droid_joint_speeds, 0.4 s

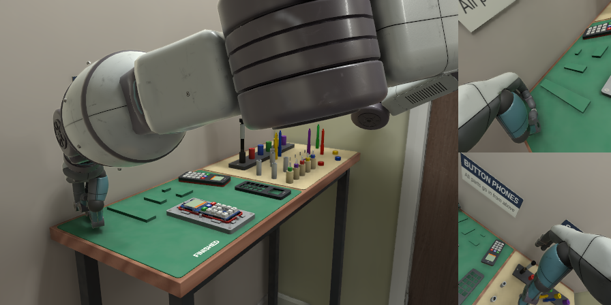R joints 84 24 -35 118 33 -115 47, 711 -82 1058, 0 0 -100, 100 0 0, 119, tips 21 -14 152, 30 130 154, 6 130 155. L joints 108 58 -95 79 92 -38 -9, 859 398 804, 0 0 -100, -89 46 0, 0, tips 24 -44 133, 27 -71 136, 9 -54 85. Torso joints 407. Camera 254 901 1146, 47 -84 -25, -87 -49 -1

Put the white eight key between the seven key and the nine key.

[0.00, 0.00, 0.00, 0.00, 0.00, 0.00, 0.00, 0.00, 0.000, 0.000, 0.000, 0.000, 0.000, 0.000, 0.000, 0.000, 0.000, 0.02, 0.01, 0.01, 0.01, 0.00, -0.02, 0.01, 1.00, 0.000, 0.000, 0.000, 0.000, 0.000, 0.000, 0.000, 0.000, -0.007, 0.000]
